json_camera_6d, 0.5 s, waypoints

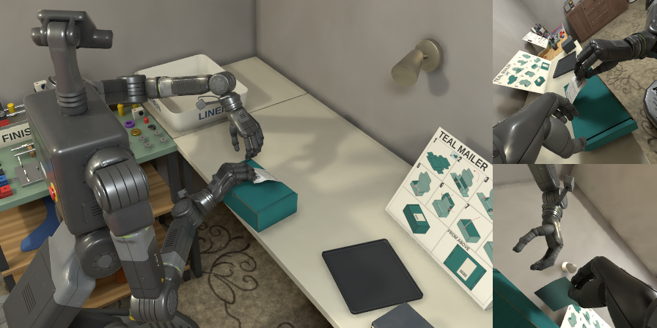R 9 30 1626, 87 -6 49, 13 -93 -35, 0, tips 15 43 124, 21 54 125, 4 53 125, -12 48 121, -28 51 109. L -11 -40 1731, 2 80 60, -66 -44 61, 40, tips 15 -19 124, 21 -74 125, 4 -74 125, -12 -75 122, -28 -77 109. Base. Camera 1894, -2 -80 -60
{"right": {"position": [0.009, 0.030, 1.626], "rotation": [-0.476, -0.371, 0.797, 0.133, -0.926, -0.352], "gripper": 0.000, "thumb": [0.015, 0.043, 0.124], "index": [0.021, 0.054, 0.125], "middle": [0.004, 0.053, 0.125], "ring": [-0.012, 0.048, 0.121], "little": [-0.028, 0.051, 0.109]}, "left": {"position": [-0.011, -0.040, 1.731], "rotation": [-0.755, 0.408, -0.513, -0.656, -0.442, 0.612], "gripper": 0.040, "thumb": [0.015, -0.019, 0.124], "index": [0.021, -0.074, 0.125], "middle": [0.004, -0.074, 0.125], "ring": [-0.012, -0.075, 0.122], "little": [-0.028, -0.077, 0.109]}, "base": [0.000, 0.000, 0.000]}

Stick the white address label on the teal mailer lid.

{"right": {"position": [0.003, 0.059, 1.642], "rotation": [-0.498, -0.348, 0.795, 0.245, -0.935, -0.256], "gripper": 0.000, "thumb": [0.015, 0.052, 0.121], "index": [0.020, 0.048, 0.123], "middle": [0.004, 0.049, 0.123], "ring": [-0.012, 0.047, 0.121], "little": [-0.028, 0.051, 0.109]}, "left": {"position": [0.026, -0.003, 1.705], "rotation": [-0.759, 0.404, -0.510, -0.650, -0.444, 0.616], "gripper": 0.040, "thumb": [0.015, -0.019, 0.125], "index": [0.021, -0.074, 0.125], "middle": [0.004, -0.074, 0.126], "ring": [-0.012, -0.075, 0.122], "little": [-0.028, -0.078, 0.109]}, "base": [0.000, 0.000, 0.000]}
